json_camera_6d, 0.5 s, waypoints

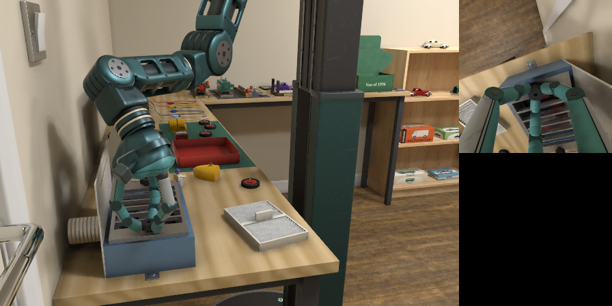R -137 116 675, 1 95 30, -80 -17 57, 20, tips 0 -18 151, 16 9 151, -15 9 152. Base. Camera 401, 0 -95 -30
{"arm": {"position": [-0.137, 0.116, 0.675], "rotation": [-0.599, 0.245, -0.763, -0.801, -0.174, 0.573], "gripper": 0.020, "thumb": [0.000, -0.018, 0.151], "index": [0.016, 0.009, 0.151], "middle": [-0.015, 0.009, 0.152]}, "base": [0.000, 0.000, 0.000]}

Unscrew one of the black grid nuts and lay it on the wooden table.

{"arm": {"position": [-0.137, 0.115, 0.675], "rotation": [0.408, 0.273, -0.871, -0.913, 0.128, -0.388], "gripper": 0.005, "thumb": [0.000, -0.007, 0.146], "index": [0.003, 0.002, 0.144], "middle": [-0.002, 0.001, 0.144]}, "base": [0.000, 0.000, -0.001]}
